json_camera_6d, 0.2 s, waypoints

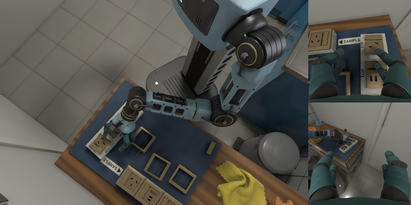R -248 -429 718, -9 97 23, -100 -8 -5, 112, tips 19 -66 131, 19 66 131, -19 66 131, -19 -66 131. L -151 148 899, -42 73 54, -76 -61 24, 69, tips 19 43 131, 19 -43 131, -19 -45 131, -19 44 130. Base. Camera 987, 2 -27 -96
{"right": {"position": [-0.248, -0.429, 0.718], "rotation": [0.030, 0.231, -0.973, -0.995, -0.084, -0.051], "gripper": 0.112, "thumb": [0.019, -0.066, 0.131], "index": [0.019, 0.066, 0.131], "middle": [-0.019, 0.066, 0.131], "ring": [-0.019, -0.066, 0.131]}, "left": {"position": [-0.151, 0.148, 0.899], "rotation": [-0.502, 0.311, -0.807, -0.759, -0.607, 0.237], "gripper": 0.069, "thumb": [0.019, 0.043, 0.131], "index": [0.019, -0.043, 0.131], "middle": [-0.019, -0.045, 0.131], "ring": [-0.019, 0.044, 0.130]}, "base": [0.000, 0.000, 0.000]}

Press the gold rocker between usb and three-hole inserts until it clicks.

{"right": {"position": [-0.249, -0.428, 0.718], "rotation": [0.029, 0.233, -0.972, -0.995, -0.084, -0.050], "gripper": 0.112, "thumb": [0.019, -0.066, 0.131], "index": [0.019, 0.066, 0.131], "middle": [-0.019, 0.066, 0.131], "ring": [-0.019, -0.066, 0.131]}, "left": {"position": [-0.150, 0.152, 0.910], "rotation": [-0.520, 0.309, -0.796, -0.755, -0.602, 0.260], "gripper": 0.069, "thumb": [0.019, 0.043, 0.131], "index": [0.019, -0.043, 0.131], "middle": [-0.019, -0.044, 0.131], "ring": [-0.019, 0.045, 0.131]}, "base": [0.000, 0.000, 0.000]}
